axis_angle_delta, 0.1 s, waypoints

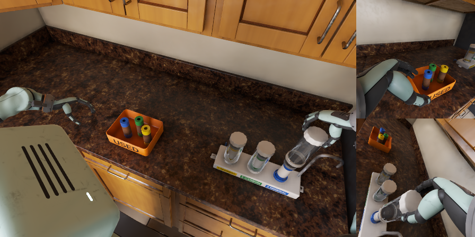R 557 -400 300, 0 0 -100, 60 80 -1, 50, tips 13 6 104, 18 69 105, 3 69 105. L 374 331 175, -3 -75 -66, -100 4 -1, 56, tips 13 -5 104, 18 -74 105, 3 -73 105. Base. Camera 78 -210 777, 57 29 -77, 46 -89 1

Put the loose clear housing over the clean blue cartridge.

right position: 0.0 0.0 -4.3; rotation: 0.01 -0.07 1.00 11.1; gripper: 3.6; thumb: 0.1 2.7 -0.5; index: -0.2 -1.6 -0.3; middle: 0.0 -1.0 -0.2
left position: 0.0 -0.1 0.0; rotation: 0.74 -0.48 0.48 0.2; gripper: 5.7; thumb: 0.0 0.1 0.0; index: 0.0 0.0 0.0; middle: 0.0 0.0 0.0
base: 0.0 0.0 0.0
